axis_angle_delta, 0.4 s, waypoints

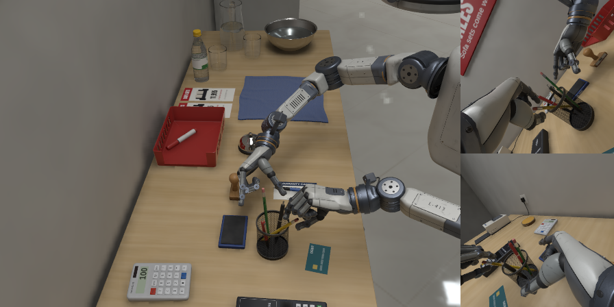R 504 -291 111, 32 80 -52, 94 -34 5, 70, tips 15 -12 123, 15 104 124, 7 43 74, -10 40 66, -21 39 59. L 515 -165 135, 60 -29 -75, -38 72 -59, 11, tips 15 -28 124, 15 -65 126, 6 -44 74, -10 -40 66, -22 -39 60. Camera 1027 299 888, -46 -63 -63, -78 63 -5

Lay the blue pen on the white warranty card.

right position: 0.0 0.0 0.0; gripper: 7.0; thumb: 0.0 0.0 0.0; index: 0.0 0.2 0.0; middle: 0.0 0.0 -0.1; ring: 0.0 0.0 0.0; little: 0.0 0.0 0.0
left position: 0.0 0.0 0.0; gripper: 0.0; thumb: 0.0 -0.9 0.0; index: 0.1 1.2 0.0; middle: 0.0 0.0 0.0; ring: 0.0 0.0 0.0; little: 0.0 0.0 -0.1
